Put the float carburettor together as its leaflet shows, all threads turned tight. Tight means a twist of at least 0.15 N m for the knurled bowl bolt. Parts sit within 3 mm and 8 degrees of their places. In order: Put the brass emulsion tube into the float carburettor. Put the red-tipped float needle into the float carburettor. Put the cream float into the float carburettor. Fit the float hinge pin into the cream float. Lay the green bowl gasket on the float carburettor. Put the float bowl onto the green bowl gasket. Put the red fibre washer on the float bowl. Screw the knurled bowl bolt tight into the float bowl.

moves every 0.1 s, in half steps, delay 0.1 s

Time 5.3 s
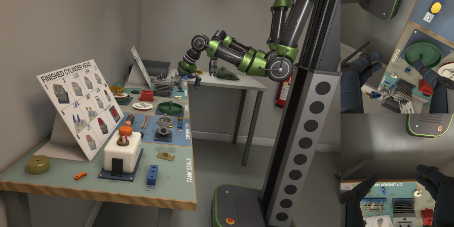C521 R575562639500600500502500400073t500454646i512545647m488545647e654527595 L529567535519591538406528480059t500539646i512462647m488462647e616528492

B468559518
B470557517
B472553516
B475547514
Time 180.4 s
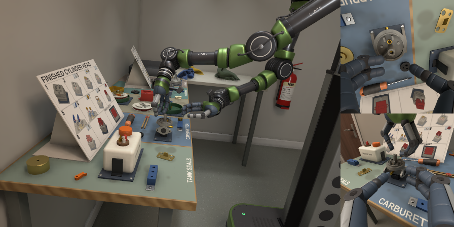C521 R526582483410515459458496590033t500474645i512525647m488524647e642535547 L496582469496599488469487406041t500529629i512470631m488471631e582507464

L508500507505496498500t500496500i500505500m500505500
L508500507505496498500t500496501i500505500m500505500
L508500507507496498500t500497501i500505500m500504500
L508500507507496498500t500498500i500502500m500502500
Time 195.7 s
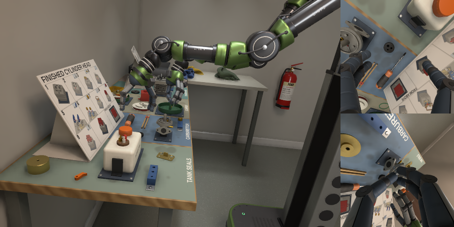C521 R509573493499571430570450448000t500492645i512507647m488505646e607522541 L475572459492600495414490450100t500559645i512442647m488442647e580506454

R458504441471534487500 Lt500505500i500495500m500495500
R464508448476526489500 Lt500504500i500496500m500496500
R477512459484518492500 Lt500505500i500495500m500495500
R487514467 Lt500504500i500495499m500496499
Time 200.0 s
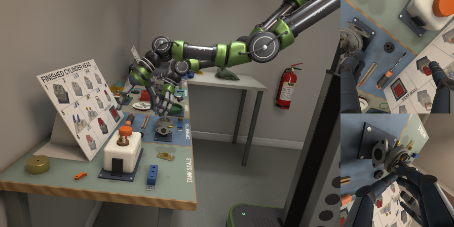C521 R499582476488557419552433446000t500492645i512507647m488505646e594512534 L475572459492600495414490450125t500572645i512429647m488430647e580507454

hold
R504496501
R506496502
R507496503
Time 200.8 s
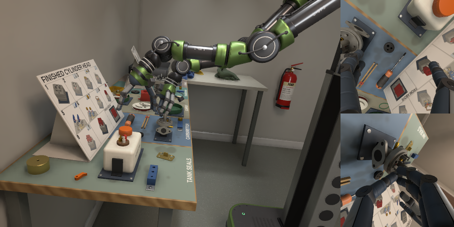C521 R500582477488557419552433446000t500492645i512507647m488505646e595513535 L475572459492600495414490450125t500572645i512429647m488430647e580507454

R505494504
hold
R504496501
R504496501
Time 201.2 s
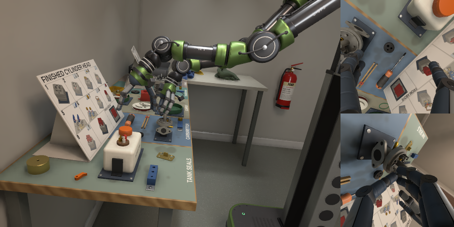C521 R500581477488557419552433446000t500492645i512507647m488505646e596514535 L475572459492600495414490450125t500572645i512429647m488430647e580507454

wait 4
R502498501
R500498500
R498498499
R498500499
hold
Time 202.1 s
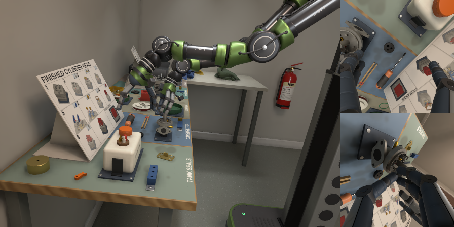C521 R499581477488557419552433446000t500492645i512507647m488505646e596513535 L475572459492600495414490450125t500572645i512429647m488430647e580507454

R502500501
R506500502
hold
R510498502
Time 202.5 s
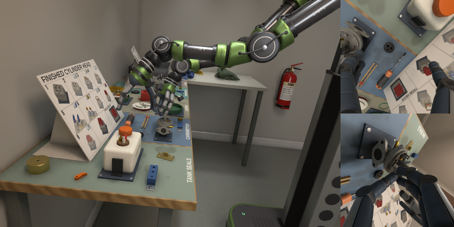C521 R499582477488557419552433446000t500492645i512507647m488505646e595513535 L475572459492600495414490450125t500572645i512429647m488430647e580507454

hold
R508496501
R506494502
R504494501
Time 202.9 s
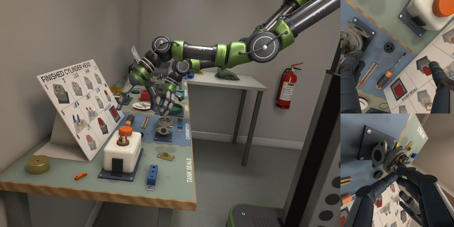C521 R500582477488557419552433446000t500492645i512507647m488505646e596514535 L475572459492600495414490450125t500572645i512429647m488430647e580507454

hold
R502494501
hold
hold
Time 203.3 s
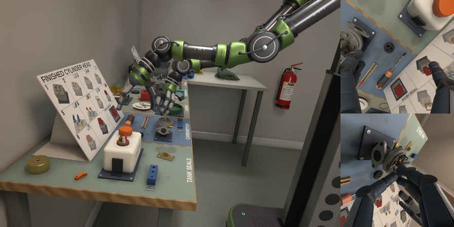C521 R500581477488557419552433446000t500492645i512507647m488505646e597514535 L475572459492600495414490450125t500572645i512429647m488430647e580507454

hold
R502494501
R504492501
R504490501502500501500
R506490502505500504500
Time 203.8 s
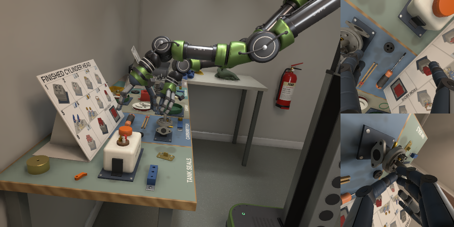C521 R500580477488557419552433446000t500492645i512507647m488505646e597514535 L475572459492600495414490450125t500572645i512429647m488430647e580507454

R508490501505500510500
R510492502506500519500
R514496503503502525500 L507498503500498500500
R514498503503502531500 L511500506
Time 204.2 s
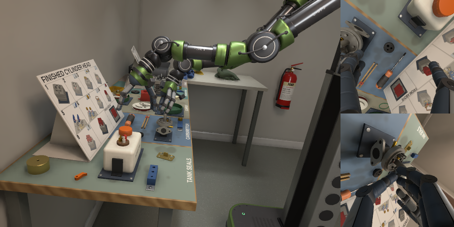C521 R500579477486558420554437445000t500492645i512507647m488505646e600516535 L475572459492600495414490450125t500572645i512429647m488430647e580507454

R516500502503502533500 L517504513500494500500
R516500502502502535500 L521506519500492500500
R516500502502502535500 L526510522500490500500
R515500501502504535500 L528512523500488500500
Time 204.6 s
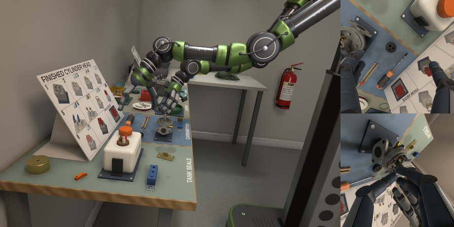C521 R502579478476557421563448443000t500492645i512507647m488505646e608522537 L477573461492600495415491448125t500572645i512429647m488430647e581507455

R515500501502504535500 L528514521500490500500
R513500500503502533500 L525514518500492500500
R512500502503502527500 L523516513
R510500502501500520500 L521518508
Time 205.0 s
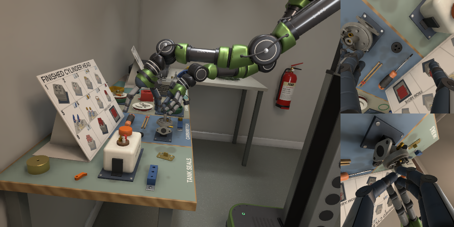C521 R504580478465552422571461441000t500492645i512507647m488505646e617527538 L480575464492600495418490444125t500572645i512429647m488430647e583509457

R506500500500500513500 L516520504
L512518502
L508516501
R502498501 L506514502
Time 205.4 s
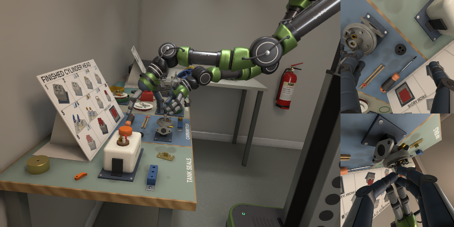C521 R504580478460549423574467441000t500492645i512507647m488505646e620528539 L483578465492600495418491443125t500572645i512429647m488430647e585511457

L506510500
L504508501
hold
hold
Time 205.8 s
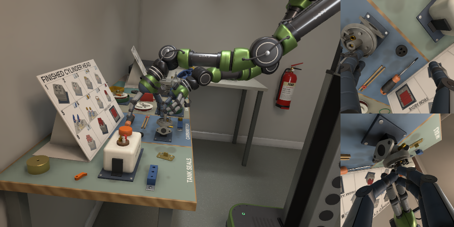C521 R504580478460549423574467441000t500492645i512507647m488505646e620528539 L483580465492600495418491443125t500572645i512430647m488430647e585511457

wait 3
L504498500
R502500501 L504500500
R502502501 L504502500
R502504501 L503504499
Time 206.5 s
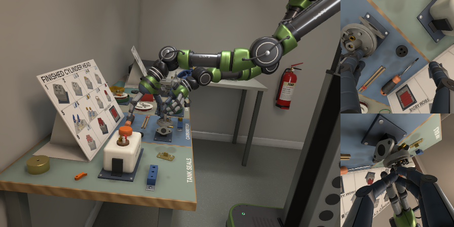C521 R504580478460549423574467441000t500492645i512507647m488505646e620528539 L483581465492600495418491443125t500572645i512430647m488430647e585511457

R502504501 L502506501
R502506501 L502506501
R502506501 L502506501
R502506501 L504504501
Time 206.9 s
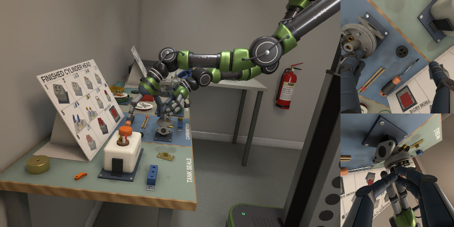C521 R504581478460549423574467441000t500492645i512507647m488505646e620528539 L483582465492600495418491443125t500572645i512430647m488430647e584510457

R502504501 L504504500
hold
hold
hold
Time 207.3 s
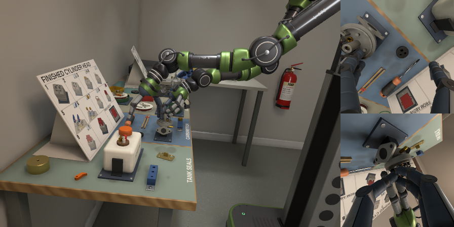C521 R504582478460549423574467441000t500492645i512507647m488506646e619528539 L483583465492600495418491443125t500572645i512430647m488430647e584510457

hold
R502500501
hold
R500500500
R501500498
R499500497 Li500499499
Li500498499
hold
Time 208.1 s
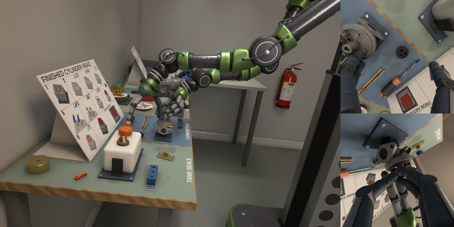C521 R504582478460549423574467441000t500492645i512507647m488506646e619528539 L483583465492600495418491443124t500572645i512431647m488430647e584510457

R499498497
Li500496499
R497498497
Li500496498
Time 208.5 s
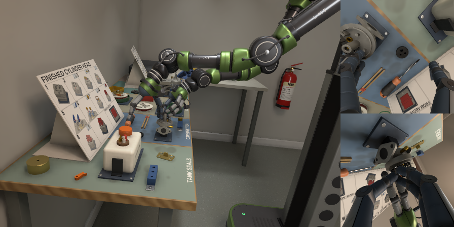C521 R504582478460549423574467441000t500492645i512507647m488506646e619528538 L483583465492600495418491443124t500572645i512431647m488430647e584510457

Li500496498
Li500495498
hold
Li500494497
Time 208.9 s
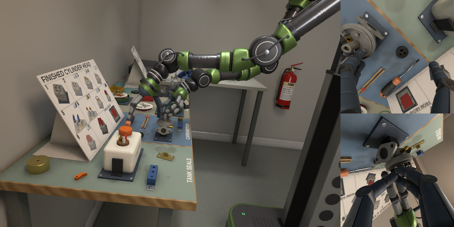C521 R504582478460549423574467441000t500492645i512507647m488506646e619528538 L483583465492600495418491443124t500572645i512431647m488430647e584510457

hold
Li500494497
Li500493497
hold
R501498498 Li500492497
R503498499
R506496502 Li500492497
hold
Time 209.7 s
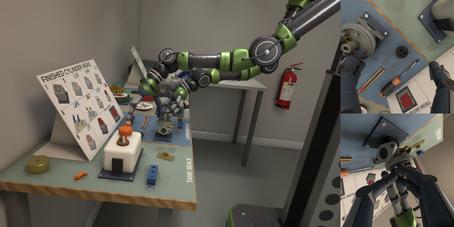C521 R504582478460549422574467441000t500492645i512507647m488506646e619528538 L483583465492600495418491443124t500572645i512430647m488430647e584510457

R506496502 Li500493497
L504498501
hold
Li500496498
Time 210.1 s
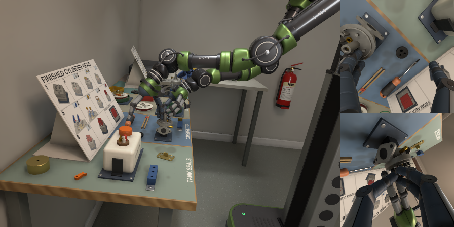C521 R504582478460549423574467441000t500492645i512507647m488506646e620528539 L483583465492600495418491443126t500572645i512428646m488430647e584510457

Li500497499
hold
Li500498499
hold
R503498499500502500500 Li500499499
R503498499500504500500t500501500m500498499 Li500499500
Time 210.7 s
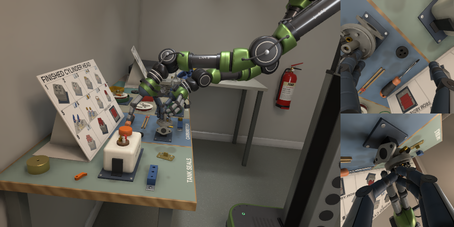C521 R504582478460549423574467441000t500492645i512507647m488506646e620528539 L483583465492600495418491443126t500572645i512428646m488430647e584510457

R503498499496508499500 L504500500503500499500
R502500501493514497500 L503500499507500498500
R504500501489520496500 L503502499510500497500
R504500500487524495500 L503502499512500496500i500499500
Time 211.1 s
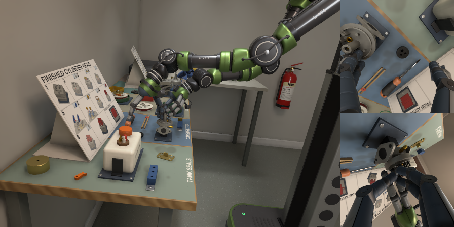C521 R504582478457548423571465438000t500492646i512507647m488505646e620528539 L483583465493600497418492443126t500572645i512428646m488430647e584510457

R506498500485526494500 L503502499512500496500
R506500500485528494500m500501501 L503502499512500496500
R506500500483528494500 L503504499512500496500i500502500
R506500500483528494500
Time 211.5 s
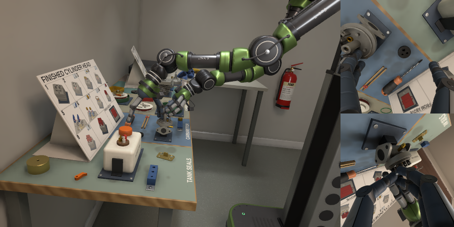C521 R505582478448544427561458432000t500492646i512507647m488505646e623529538 L483584465495600503418498442126t500572645i512427646m488430647e583510455

R504500500483528494500 L503502499505500498500
R504500500484528492500
R504500500484528492500
R506500502482526491500
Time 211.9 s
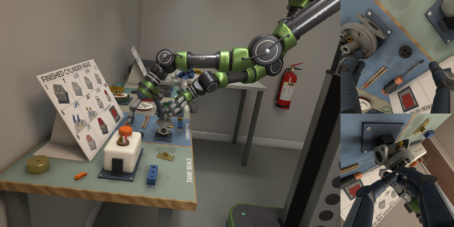C521 R505582478439539431548450428000t500492646i512507647m488505646e624530538 L483585465497600506418501442125t500572645i512429646m488430647e582509454

R506500500482526491500
R506502500484524492500
R504502500486524492500
R504502501489518494500
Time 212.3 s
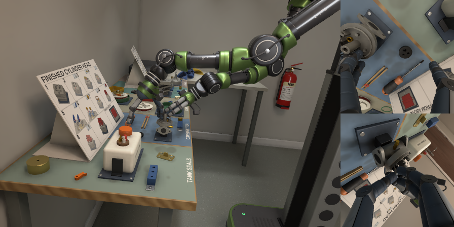C521 R505582478432536437536441427000t500492646i512507647m488505646e626530537 L483585465497600506418501442125t500572645i512429646m488430647e582509454

R502502501493512497500
hold
R502500501
hold
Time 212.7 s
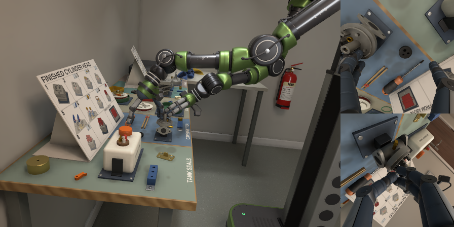C521 R505583478428535440530438428000t500492646i512507647m488505646e626530537 L483585465497600506418501442125t500572645i512429646m488430647e582509454

hold
hold
hold
hold
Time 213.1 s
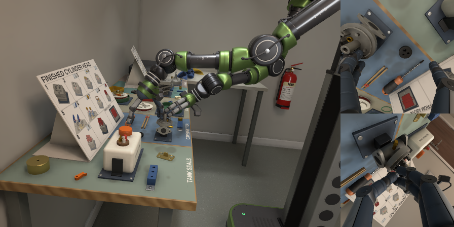C521 R505583478428535440530438428000t500492646i512507647m488505646e626530537 L483585465497600506418501442125t500572645i512429646m488430647e582509454

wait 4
R501498498
hold
R501496498
R502496501 L502496501
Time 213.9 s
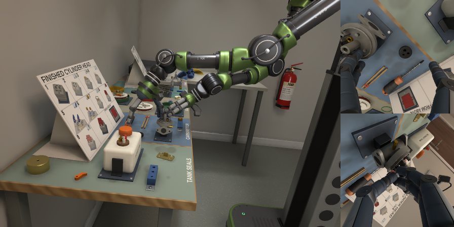C521 R505583478428535440530438428000t500492646i512507647m488505646e626530536 L483585465497600506418501442125t500572645i512429646m488430647e582509454

R502494501 L502494501
R502494501 L502492501
R502494501
R502494501 L504492500
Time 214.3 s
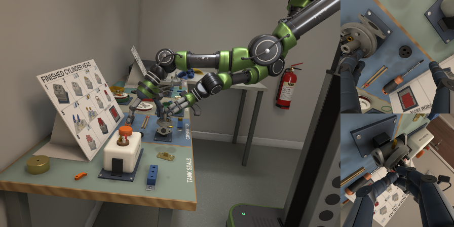C521 R505582478428535440530438428000t500492646i512507647m488505646e626530536 L483584465497600506418501442125t500572645i512429646m488430647e582509454

R502492501 L504492500
hold
R502494501 L504494500
R502494501
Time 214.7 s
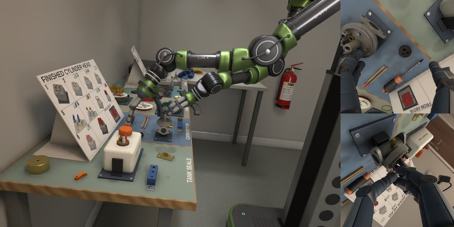C521 R505581478428535440530438428000t500492646i512507647m488505646e626530537 L483584465497600506418501442125t500572645i512429646m488430647e583510454

L502494501
hold
hold
hold
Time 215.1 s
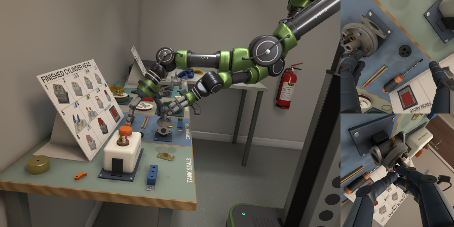C521 R505581478428535440530438428000t500492646i512507647m488505646e626530537 L483583465497600506418501442125t500572645i512429646m488430647e583510454

hold
R504498501 L502500501
R506500502
R506502502 L503504499
R506504502 L503504499
R504506501 L503506499
R504506501
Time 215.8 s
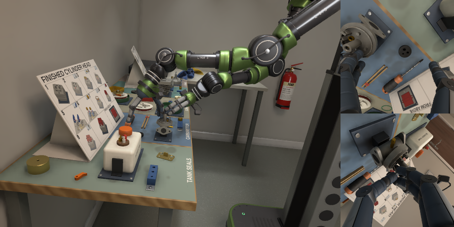C521 R505581478428535440530438428000t500492646i512507647m488505646e626530537 L483584465497600506418501442125t500572645i512429646m488430647e582509454

L502502501
R502502501 L504500501
R502502501 L504500501
hold
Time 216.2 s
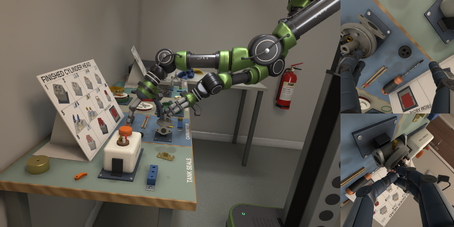C521 R506582478428535440530438428000t500492646i512507647m488505646e626530537 L483585465497600506418501442125t500572645i512429646m488430647e582509454

R500500500
hold
hold
R500498500
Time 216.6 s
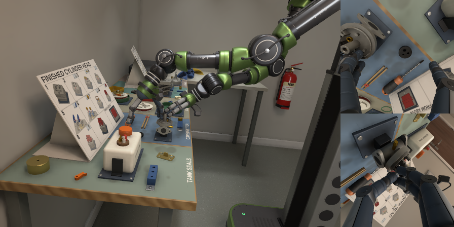C521 R505583478428535440530438428000t500492646i512507647m488505646e626530537 L483585465497600506418501442125t500572645i512429646m488430647e582509454

hold
R501498498
hold
R501498498
hold
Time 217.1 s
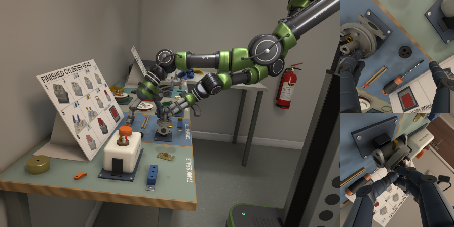C521 R505583478428535440530438428000t500492646i512507647m488505646e625530536 L483585465497600506418501442125t500572645i512429646m488430647e582509454

hold
hold
hold
hold
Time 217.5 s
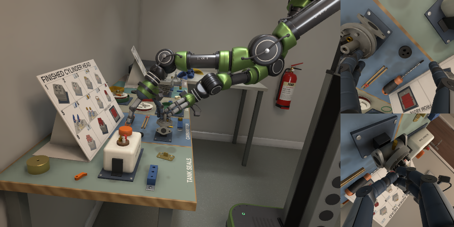C521 R505583478428535440530438428000t500492646i512507647m488505646e625530536 L483585465497600506418501442125t500572645i512429646m488430647e582509454

hold
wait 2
R500498500
hold
hold
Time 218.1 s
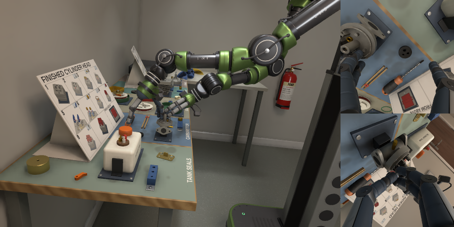C521 R505583478428535440530438428000t500492646i512507647m488505646e625530536 L483585465497600506418501442125t500572645i512429646m488430647e582509454

hold
hold
hold
hold
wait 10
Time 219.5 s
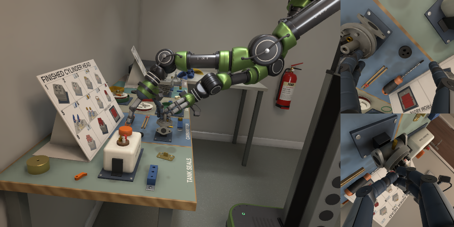C521 R505583478428535440530438428000t500492646i512507647m488505646e625530536 L483585465497600506418501442125t500572645i512429646m488430647e582509454

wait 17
R501496503 L504496501
hold
R502494501
L504494500
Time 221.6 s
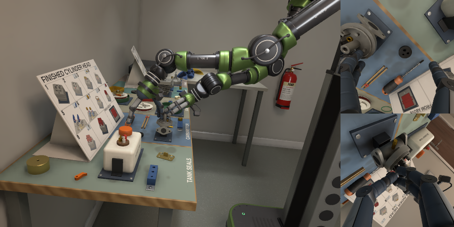C521 R504582478428535440530438428000t500492646i512507647m488505646e625530536 L483585465497600506418501442125t500572645i512429646m488430647e582509454

R502494501
R502494501 L503492499
R502494501
R502494501 L502492501
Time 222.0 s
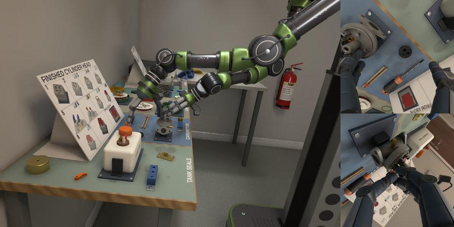C521 R504582478428535440530438428000t500492646i512507647m488505646e625530536 L483584465497600506418501442125t500572645i512429646m488430647e583509454

R502494501
R502494501t500502499i500499500 L504494501
R502494501 L504494501
hold
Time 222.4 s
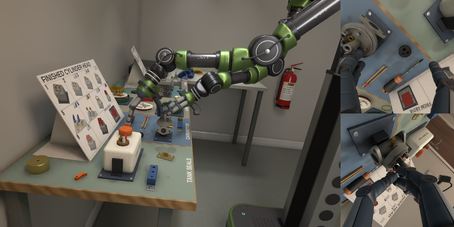C521 R504581478428535440530438428000t500492646i512507647m488505646e625530536 L483583465497600506418501442125t500572645i512429646m488430647e583509454

Rt500502499i500497498m500499499
R502496501
hold
hold
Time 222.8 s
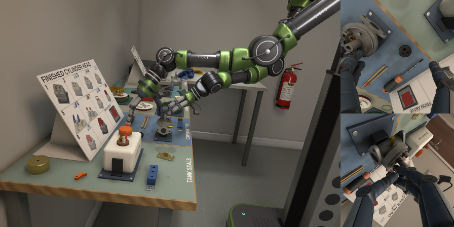C521 R504581478428535440530438428000t500492645i512508647m488505646e625530536 L483583465497600506418501442125t500572645i512429646m488430647e583510454

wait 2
R504498501 L503498499503500499500
R506500502 L503500499503500497500
hold
R507502503 L502502501504500495500
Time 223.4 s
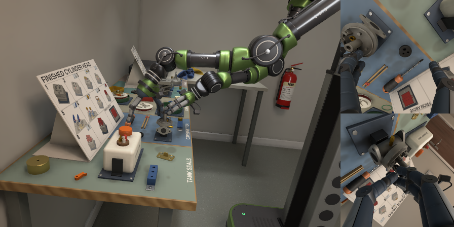C521 R504581478428535440530438428000t500492645i512508647m488504646e625530536 L483583465497600507418502442125t500572645i512429646m488430647e582509454

R506502502 L502502501504500495500
R506504502 L500502500504500495500
R504504501 L503502499504500495500
R504504501 L503504499504500495500
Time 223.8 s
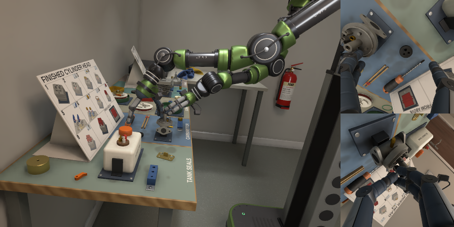C521 R505581478428535440530438428000t500492645i512508647m488504646e626530537 L483584465500600509418505442125t500572645i512429646m488430647e581508454

R504504501 L503504499502500494500
R502504501 L503504499502500494500
R502504501 L502502501504500495500
L502504501504500495500
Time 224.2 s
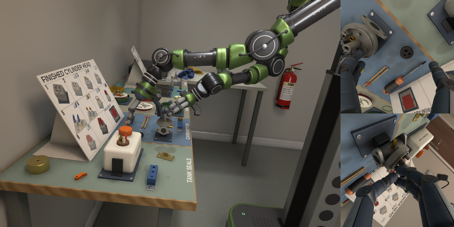C521 R505582478428535440530438428000t500492645i512508647m488504646e626530537 L483585465503599510419508443125t500572645i512429646m488430647e578505454

R501502498
L503502499
R501500498 L503502499501500498500
R500498500 L504502500
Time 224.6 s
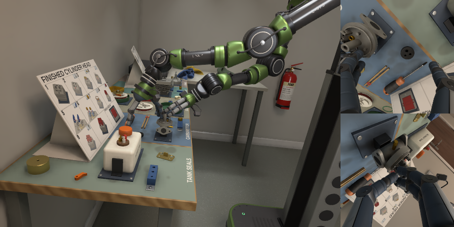C521 R505583478428535440530438428000t500492645i512508647m488504646e626530536 L483586465505599512419511443125t500572645i512429646m488430647e576503454

R500498500 L504502500
R500498500 L504502500
R500498500
hold
